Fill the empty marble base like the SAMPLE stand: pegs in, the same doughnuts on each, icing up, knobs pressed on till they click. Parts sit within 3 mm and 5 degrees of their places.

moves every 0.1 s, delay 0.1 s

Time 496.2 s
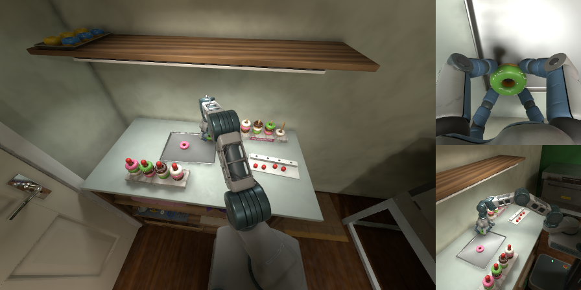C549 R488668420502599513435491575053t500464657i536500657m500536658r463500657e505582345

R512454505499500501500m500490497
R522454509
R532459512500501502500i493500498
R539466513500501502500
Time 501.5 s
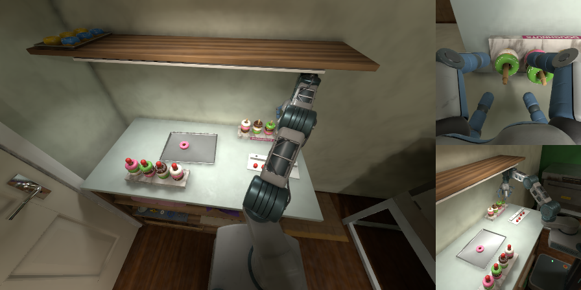C549 R599637418505598517438490578083t500450657i551500657m500551657r449500657e564578345

R462500464
R455508472498500501500
R451514481
R449517489
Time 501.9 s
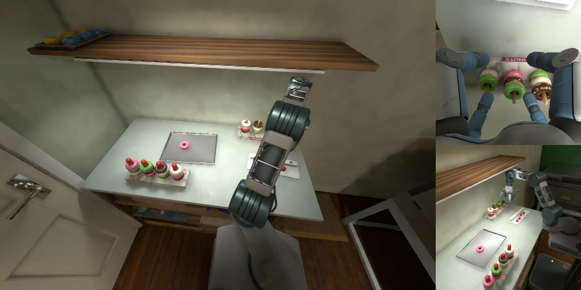C549 R582638404504599516438490578083t500449657i551500657m500551657r449500657e548566331

R447517494499499501500
R447516498
R447515500499499501500e472502496
R445513501e472504498
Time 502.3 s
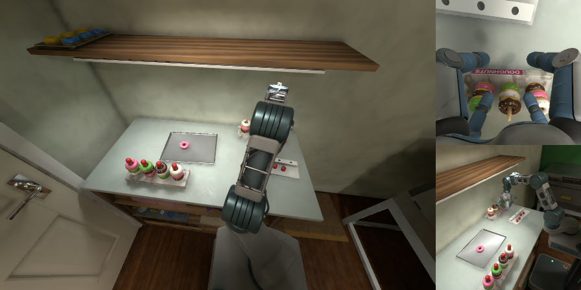C549 R560645402503599515437491577083t500449657i551500657m500551657r449500657e535563326

R445512502499500501500
R446511502499500501500
R446510503499499501500
R444509503
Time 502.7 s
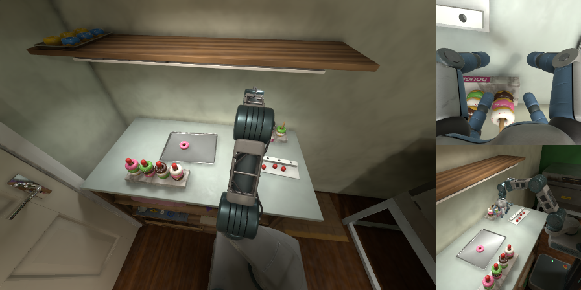C549 R536650402502599514437491577083t500449657i551500657m500551657r449500657e524564326

R445507503
R445506503500499501500
R445505502
R445505502499499501500e475510502
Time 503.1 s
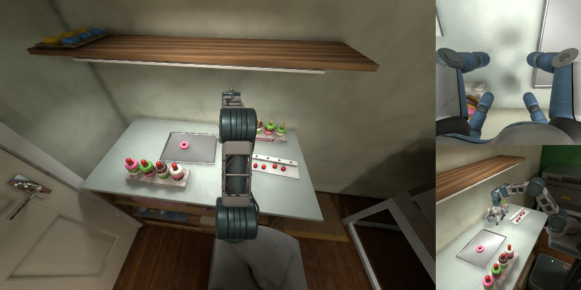C549 R512653404501599513436491576083t500449657i551500657m500551657r449500657e514566327

R445504502e474512503
R444503502e474512504
R445501502e475512504
R445501501500499501500
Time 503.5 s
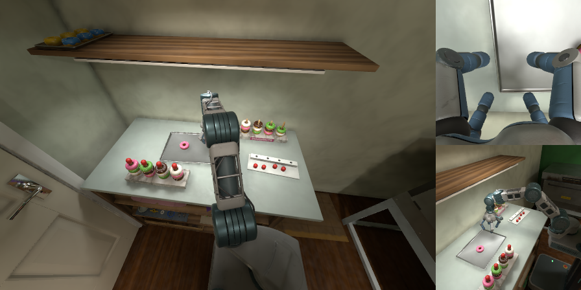C549 R488655404501599512436491576083t500449657i551500657m500551657r449500657e503571328

R445500501
R445500501
R445499500
R447499500499499501500
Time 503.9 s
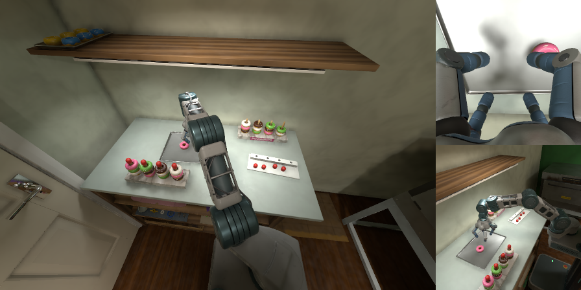C549 R467655404500599512435491576083t500449657i551500657m500551657r449500657e492577330

R457499500
R469500500500500500500
R483499500
hold
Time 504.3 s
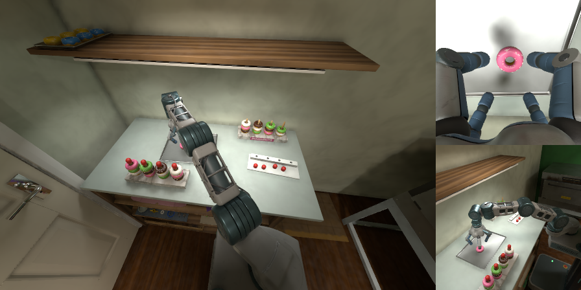C549 R447655404500599511435492576083t500449657i551500657m500551657r449500657e483587334

hold
hold
R501511499t500505500i495500500m500495500r505500500
R502523499
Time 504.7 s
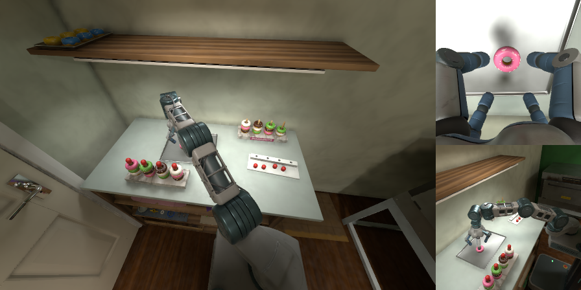C549 R447655404500599511435492576083t500449657i551500657m500551657r450500657e482588335

R502531500m500495500e498507498
R501532500t500504500i495500500m500495500r505500500e497510499
R501528499t500504500m500495500
R501520500t500504500i496500500m500495500r504500500
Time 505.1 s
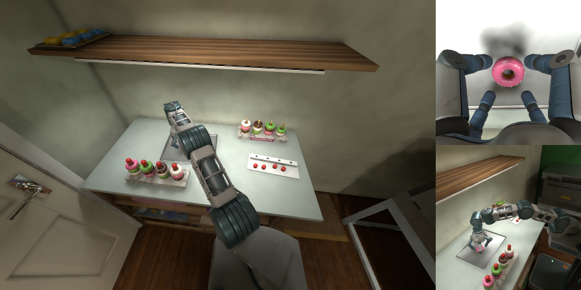C549 R448668404500599511435492576071t500455657i545500657m500545657r455500657e482590334

R501510500t500504500i496500500m500495500r504500500
Rt500504500i496500500m500495500r504500500
Rt500504500i496500500m500495500r504500500
Rt500504500i496500500m500495500r504500500
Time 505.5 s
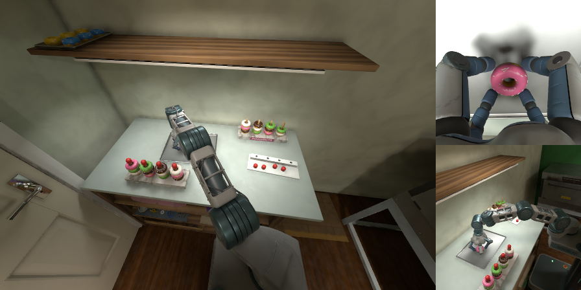C549 R448672404500599511435492576060t500460657i540500657m500539657r460500657e481592335

R500500500t500504500i496500500m500495500r504500500
Rt500499500i496500500m500501500r504500500
Ri501500500r504500500
Rt500501500i498500500m500496499r501500500
R500498500t500505499i493500498m500491498r505500498
R500486500t500507498i489500497m500488497r508500497
R502473501r509500497
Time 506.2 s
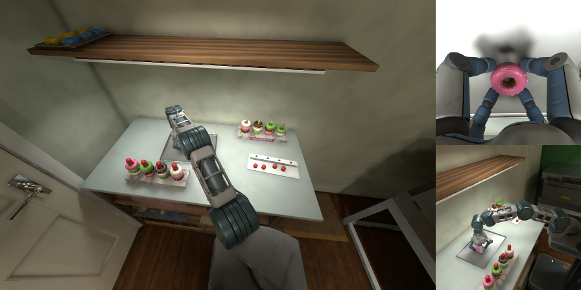C549 R448672404500599511435492576056t500462657i538500658m500537658r465500657e481592335

R512471505r508500498
R525476508
R540481508
R549483504
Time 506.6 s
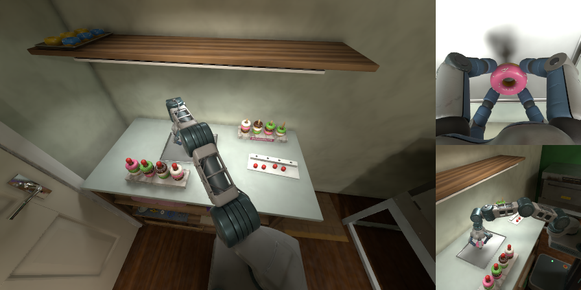C549 R453661406500599511435492575054t500463657i537500657m500536657r466500657e485587334

R553486496501500500500e524473486
R553490489
R552493482
R552496479500501500500
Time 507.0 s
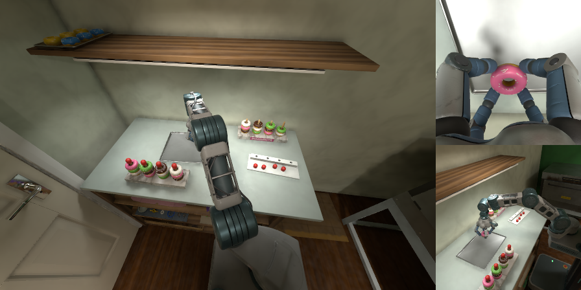C549 R475655405500599512435490575053t500463657i536500657m500535657r466500657e495575329

R551498477
R550499475500501499500
R550500476
R551500477
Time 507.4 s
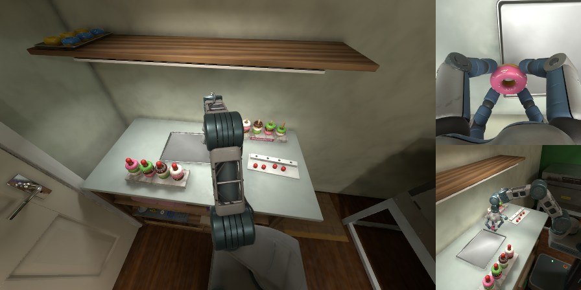C549 R497654395499599513436490576052t500463656i536500657m500535657r467500657e505564320

R552499480500501499500e517490483
R553498483e517493486
R553497487
R555495492500501499500
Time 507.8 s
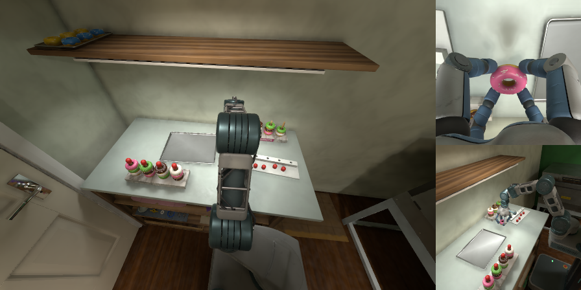C549 R519654387500599514436490576052t500464656i535500657m500535657r467500657e513559312

R556493498
R555492503500501498500
R554490510
R552489515
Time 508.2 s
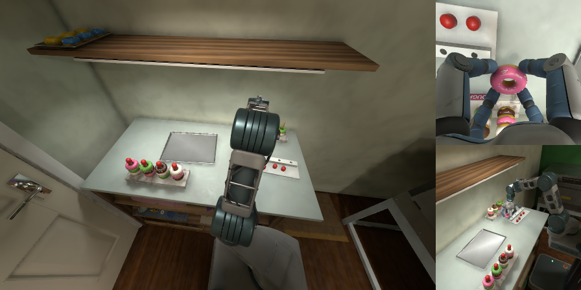C549 R542651385502599514437490577052t500464656i535500657m500534657r467500657e522558313

R550487520500501499500
R549487523501501498500
R547486526
R545486528e529515526
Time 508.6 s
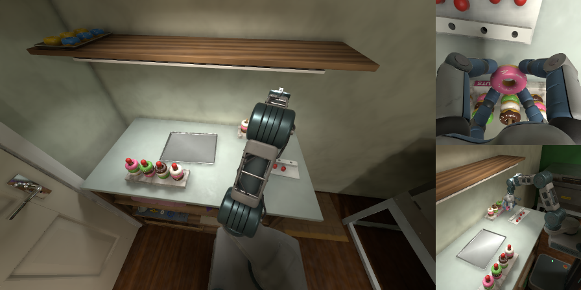C549 R564646393504599514438491578051t500464656i535500657m500534657r467500657e534560321

R544486532
R542486534501501499500
R541487536i494499498m499492497r505499498
R539488536
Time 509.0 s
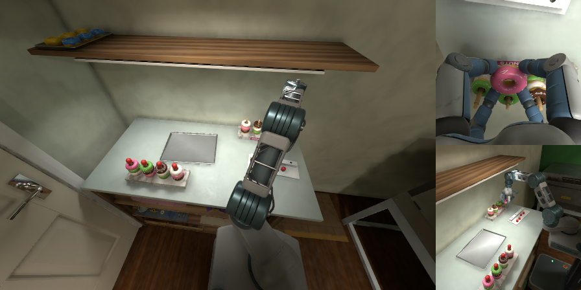C549 R583640406505599514438492578051t500464656i535500657m500534657r467500657e548568333

R536489536502500500500
R532492534
R524498526502501500500
R516503518
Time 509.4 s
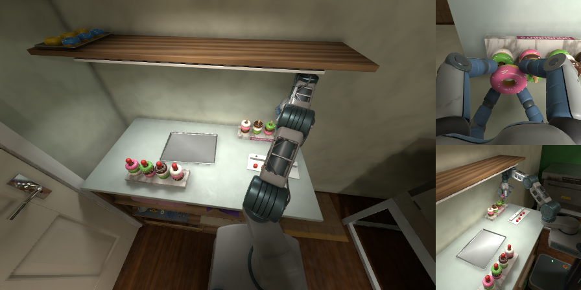C549 R598635422505599515438491578051t500464656i535500657m500534657r467500656e565579347

R507502510
hold
Ri494499498m499492497r506499498
Ri494499498m499492497r506499498
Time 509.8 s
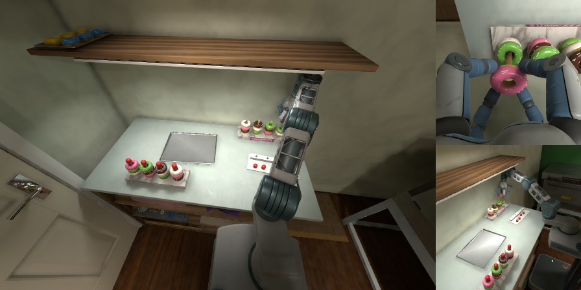C549 R603636426505599516439490579051t500464656i535500657m500534657r467500656e572584350

R500502500i494499498m499492497r506499498
R500510499i494499498m499492497r505499498
R500518498i494499498m499492498r505499498
R500525500498500502500i494499498m499493498r505499498
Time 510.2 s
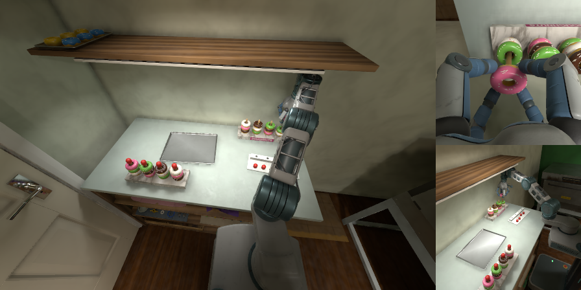C549 R603638426505599516439490579051t500464656i535500657m500534657r467500656e571584350

R501529501496500504500i494499498m499493498r506499498
R503527501496500503500i494499498m499492497r506499498
R500520500i494499498m499492497r506499498
R497509500i494499498m499492497r506499498
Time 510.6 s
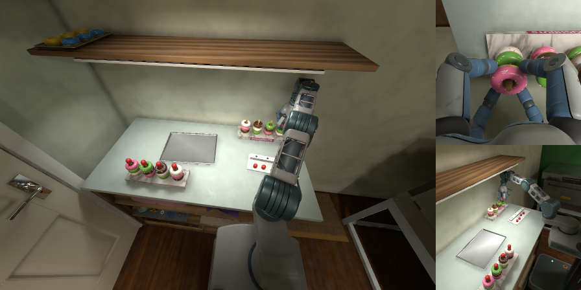C549 R603650426501599512439491579051t500464656i535500657m500534657r467500656e574589352

Ri494499498m498493498r505499499
Ri494499498m498493498r505499499
Ri494499498m498493498r506499498
Ri496499499m499494499r504499499
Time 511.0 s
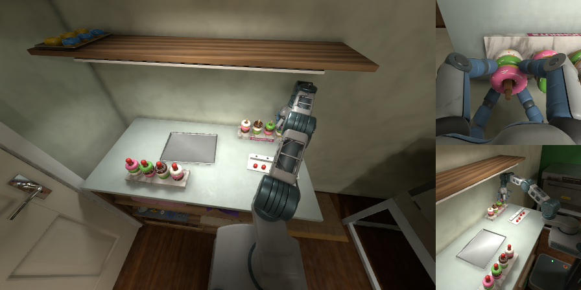C549 R603652426501599512439491579051t500464656i535500657m500534657r467500656e573589352

R500501500t500501500i499500500m500498500r501500500
Rt500499500i501500500m500501500r499500500
Rt500497500i503500500m500503500r497500500
R500498500t500495500i505500500m500505500r495500500
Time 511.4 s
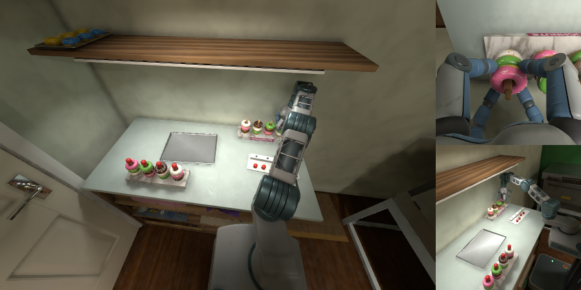C549 R603652426501599512439491579053t500463656i536500657m500535657r466500657e573589353

R500487500502500499500t500487500i513500500m500514499r486500500
R500475500503500497500t500490501m500512500r487500501
R499470499503500497500e491490495
R499474499503500498500i503500500e494493495
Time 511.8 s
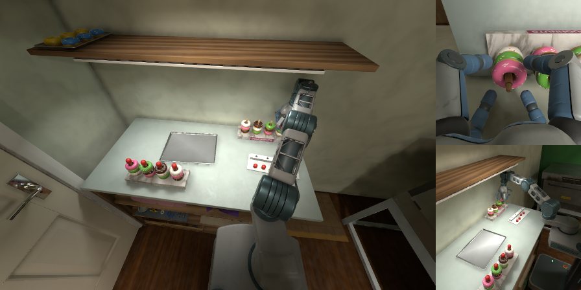C549 R603648426502599514439491579071t500454657i544500657m500544657r457500657e571587351

R500485500r498500500e497496497
R500495500e500499499
Re500500500
hold
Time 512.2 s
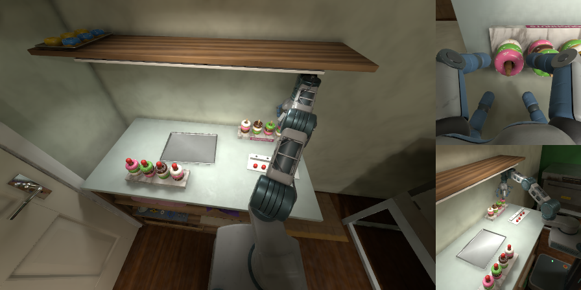C549 R603640426505598517439490578079t500451657i549500657m500549657r451500657e570585350

hold
R498495486500499499500t500506500i495500500m500495500r506500500
R495490471t500512500i489500500m500488500r512500500
R488488458t500512500i489500500r512500500
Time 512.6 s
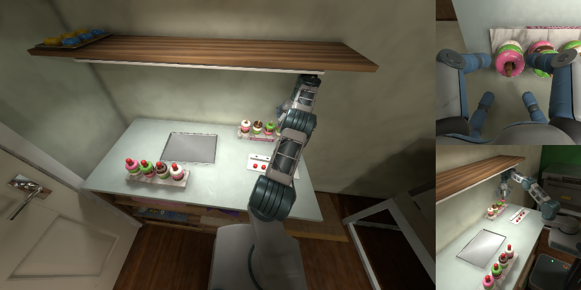C549 R602640424505598517438490578077t500452657i548500657m500548657r452500657e568583348

R483492451t500501500i499500500m500499500r502500500
R478501450t500504499i494500499m500494499r507500498
R472507452t500503500i496500500m500496500r504500500
R468514457499499500500
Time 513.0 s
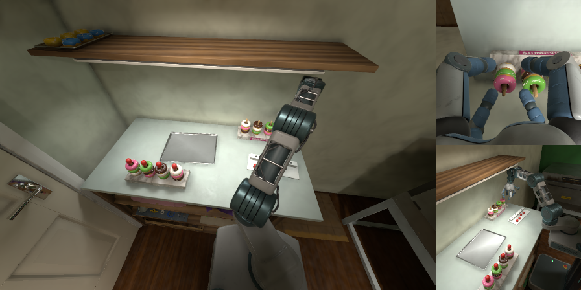C549 R596637405505598518438489578060t500461657i540500657m500540657r461500657e554569333

R466518460t500500501i500500501m500500501r500500501
R463521463500499500500t500504499i495500499m500495499r505500499
R462521466t500501500i501500500m500500501r501500500
R460518467500500501500i499500500m500499500r499500500
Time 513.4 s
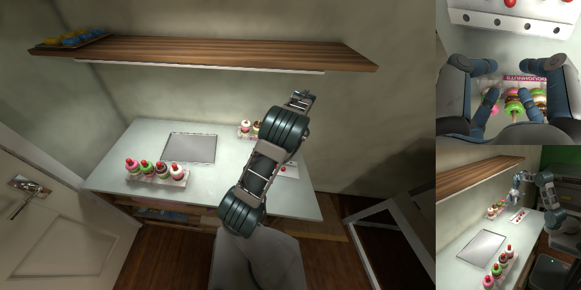C549 R581644387505598519437489577051t500465657i536500657m500535657r466500657e539561317

R459513467
R458511466499499502500
R460512468
R469514475500499501500
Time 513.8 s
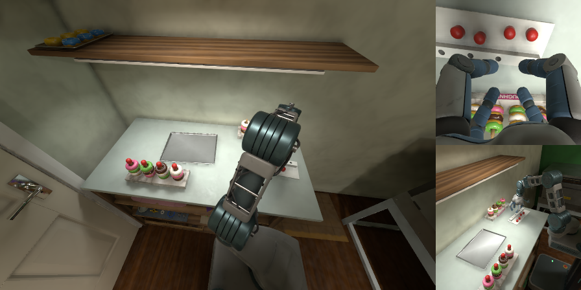C549 R564650373504598519437487576050t500466658i535500657m500534657r465500657e528556305

R479514483m500501500
R489509492500500501500
hold
hold
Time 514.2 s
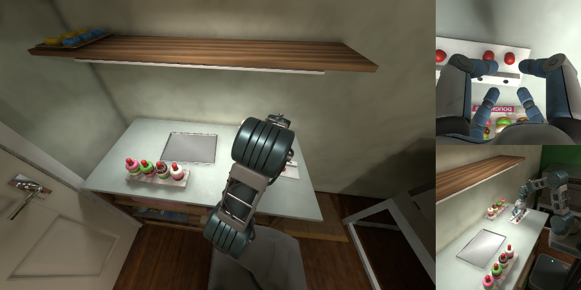C549 R554656365503598520436486576050t500466658i535500657m500535657r465500657e522555298

hold
R500510500t500505500i496500500m500495500r505500500
R500521501
R500528501t500505500i496500500m500495500
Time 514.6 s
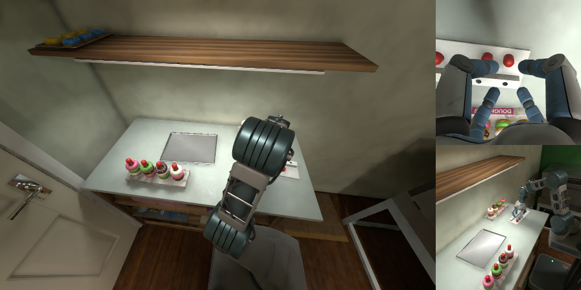C549 R554659365502598519436486576046t500468658i533500657m500533657r467500657e523555299

R499529500t500505500i496500500m500495500r505500500
R499524500t500505500i496500500m500495500
R500517500t500505500i496500500m500495500r504500500
R500509500t500505500i496500500m500495500r505500500
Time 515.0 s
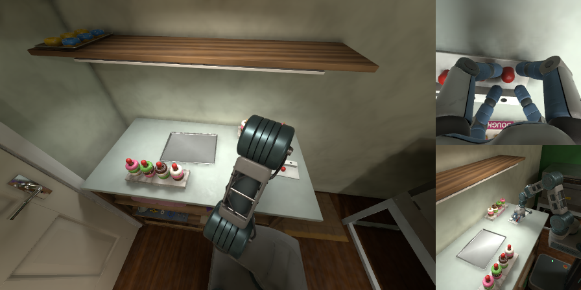C549 R554670365502598519436486576034t500474658i528500657m500527657r472500657e526558305

Rt500505500i496500500m500495500
Rt500505500i496500501m500495500r505500500
Rt500505500i496500501m500495500r505500500
Rt500505500i496500500m500495500r505500500
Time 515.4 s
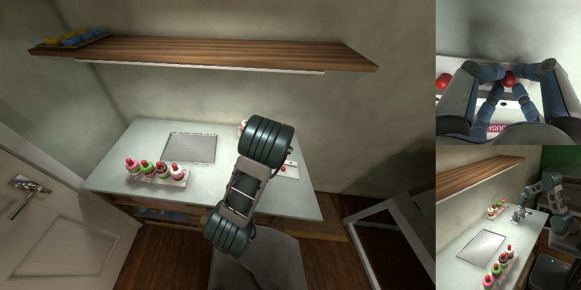C549 R553671365502598519436486576022t500481658i523500657m500521657r478500657e527559306

R501500500t500500499i495500500m500500499r505500500
Rt500499499i495500500m500500499r501500500
Ri495500500
R500498500t500505499i496500498m500493498r506500498
